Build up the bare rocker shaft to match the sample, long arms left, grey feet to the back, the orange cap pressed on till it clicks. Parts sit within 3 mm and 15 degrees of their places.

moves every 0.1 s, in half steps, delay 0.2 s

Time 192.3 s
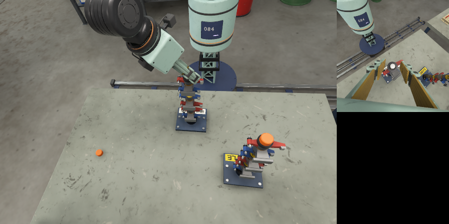C557 R500619367540587530560500420058e502473426

hold
R490486493
R477472484
R461464471
R445466461
R426476452500492500500
R409490449499484498500
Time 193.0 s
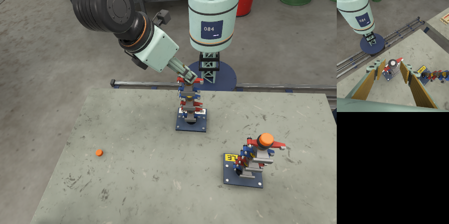C557 R494614362539587530560500420058e499474426

R402516452502474499500
R401538461502466499500
R405558470500458500500
R408568476499456503500
R411574478499454503500
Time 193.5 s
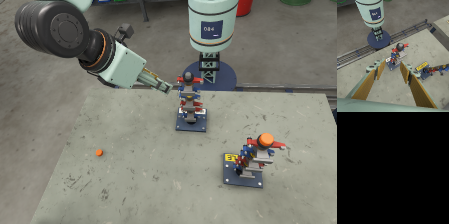C557 R468617350532586539578499437058e487493413

R414578479499452503500
R416580483500452504500
R417582482500452504500
R417582482498452505500
R417582482498452505500
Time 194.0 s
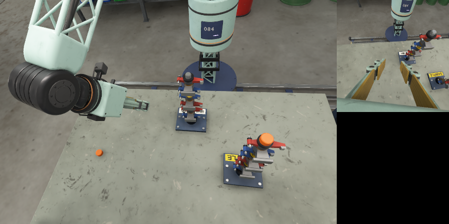C557 R448634345517586548595498469058e481515400

R418580484498452505500
R417582482498452505500
R417582480498452505500
R417580480498452505500
R417580480496452506500
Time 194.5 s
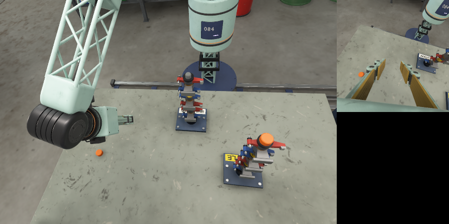C557 R424657340495586550599498514058e476534393

R417580480496452506500
R419580480495452504500
R418582478495452504500
R417580480495452504500
R419578480495452504500
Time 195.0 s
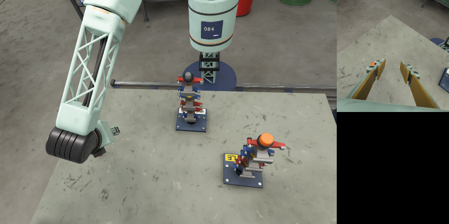C557 R405675335478587545588497548058e472549390

R427568480495458504500
R442556484495466504500
R458542488495474504500
R471528493495482504500
R485516496497490503500
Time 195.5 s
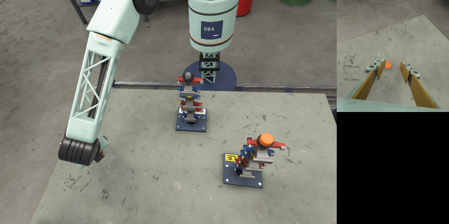C557 R387692330464587535567498574058e467559390

hold
hold
R500500500
R500504500
R500514500
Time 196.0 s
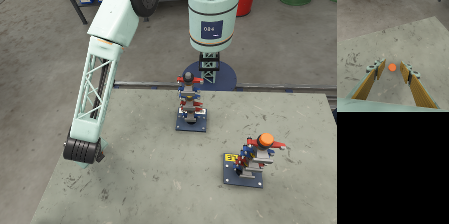C557 R385694329461586531562500578058e466559390

R500526500
R498526501
R498518501
R500506500
hold
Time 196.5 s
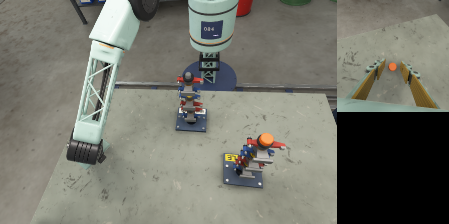C557 R384699329461586531562500578058e466563390

hold
R500500500500500500460
R500502500500500500460
R500500500500500500460
R500500500500500500460
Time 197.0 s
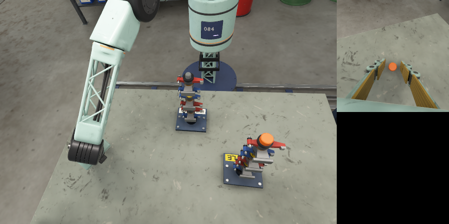C557 R384700329461586531562500578045e466563390

R500500500500500500469
hold
hold
hold
R500484500
R500466500
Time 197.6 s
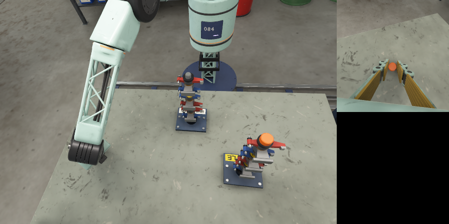C557 R384700329461586531562500578030e466563390

R502440499
R503426501
R514410507499508498500
R530402513502516499500
R548402518502524499500
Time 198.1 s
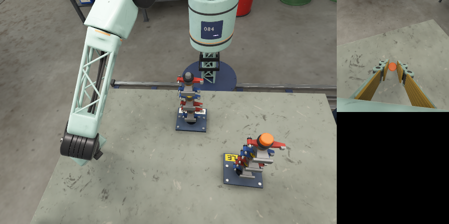C557 R386682330461587531564502577030e468549392

R562410525504532498500
R573422531505540496500
R582428531505542496500
R587434533505544496500
R588438535505546496500
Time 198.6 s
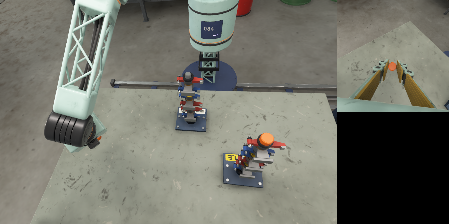C557 R404660337471587540583503555030e475531395

R588442535505548496500
R590442534505550496500
R593442535504550494500
R593444535504548494500
R592444533504550494500
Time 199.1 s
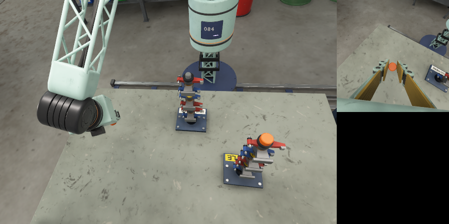C557 R427645347489587547598503517030e481516400

R594444533504550494500
R592444533504550494500
R594442533502550495500
R593442531502552495500
R593442531501552493500
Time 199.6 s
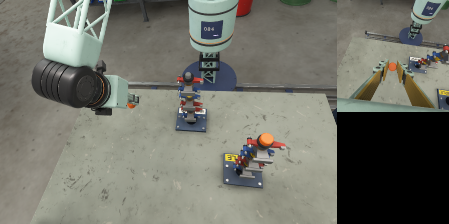C557 R451630356510588547597503475030e486500408

R592442529501552493500
R593442526501554493500
R594442524502556495500
R592442520501556493500
R594444515499558494500
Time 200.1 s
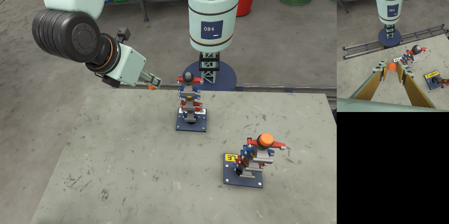C557 R473617363529588539578502438030e492481421

R592452509499558494500
R587474507499550494500
R573496507500538496500
R555508506500524496500
R536510506501514497500
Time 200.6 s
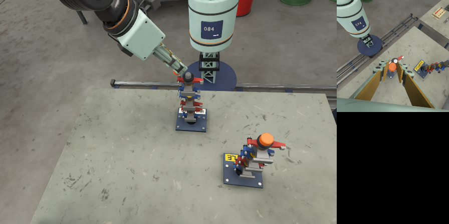C557 R495608366544587521544500410030e499466435

R517506503501508497500
R506504499
hold
hold
R500508500
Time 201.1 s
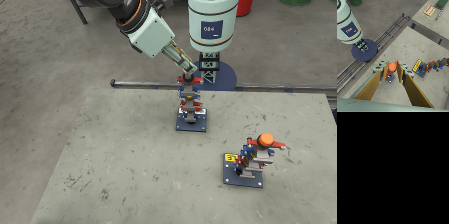C557 R500610367546587519537500407030e500465436

R500514500
R500520500
R500518500
R500518500498500501500
R500516500
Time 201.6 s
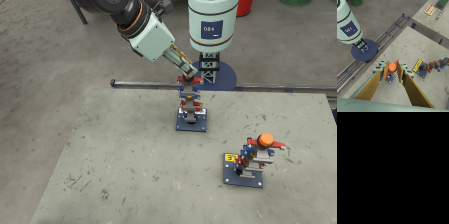C557 R500614367547586519537500407030e500467434

R500516500
R500516500
R500514500
R500516500
hold
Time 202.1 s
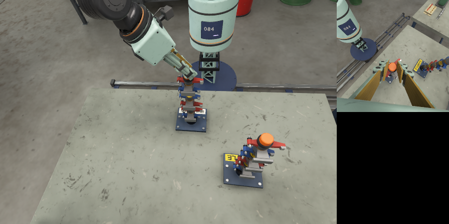C557 R500616367547587518537500407030e499468433

hold
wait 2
R502508499
R502504499
R502500499
R500498500
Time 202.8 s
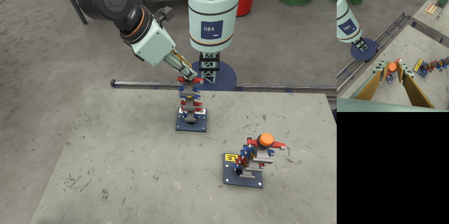C557 R500616367546587519537500407030e499468433

R500496500
hold
hold
R500498500
R500500500500500500528
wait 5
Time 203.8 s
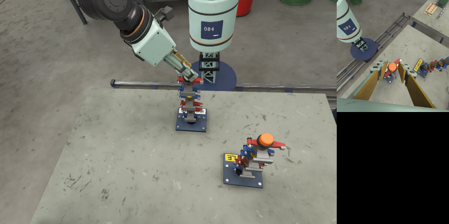C557 R500616367546587519537500407056e499468433

R499498498500500500511
R491480495
R481456493
R464432488
R450418481
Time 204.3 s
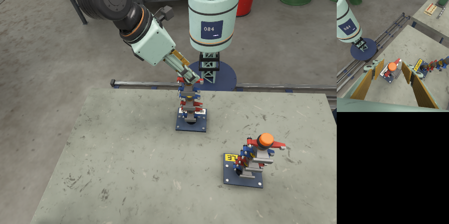C557 R499614366546587518537500407070e499467435

R439412477
R439414477
R447434480
R460456485
R479480492
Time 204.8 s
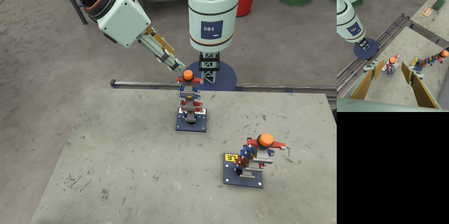C557 R484591360546587518537500407070e495465438

hold
R500500500
hold
hold
hold
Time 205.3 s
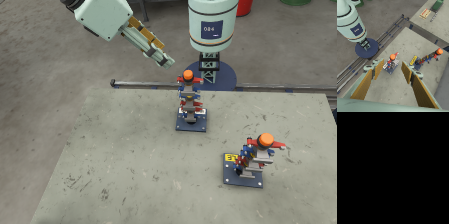C557 R482588359546587519537500407070e494466438

hold
hold
hold
hold
hold
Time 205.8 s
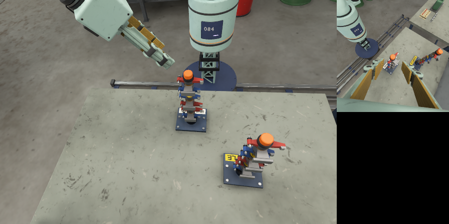C557 R482588359546587519537500407070e494466438

hold
hold
hold
hold
hold
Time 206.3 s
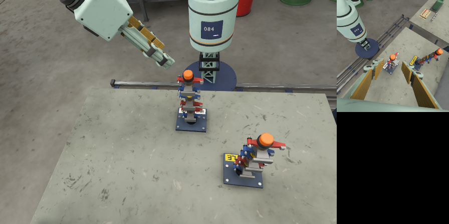C557 R482588359546587519537500407070e494466438

done
